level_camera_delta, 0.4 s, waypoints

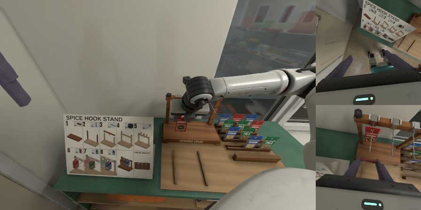R 116 372 396, 2 87 49, 100 0 -5, 58. L -303 107 135, 0 100 0, 87 0 50, 128. Base. Head -30 36. Camera 1386, 0 59 81, 100 0 0

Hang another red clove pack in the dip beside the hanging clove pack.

R502504545500500500496 L500500500 B500500500 E501500
